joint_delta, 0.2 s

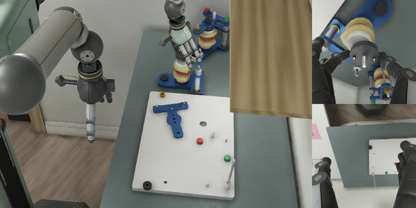R joints 132 37 -104 139 -72 30 103, 351 -134 379, 0 0 -100, 0 100 0, 126, tips 0 -75 145, 23 74 147, 0 74 147, -23 74 147. L joints 101 58 -122 89 -64 -5 72, 565 459 155, 15 14 -98, -66 75 1, 51, tips 0 36 145, 23 -78 144, 0 -33 146, -23 -78 145. Torso joints 893. Base. Camera 585 -939 1223, -6 72 -70, 100 9 0

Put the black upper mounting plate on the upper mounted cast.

R496497497499502495501500 L502536497510546520231485t500482496i500500500m500525493r500500500 T502 B500500500
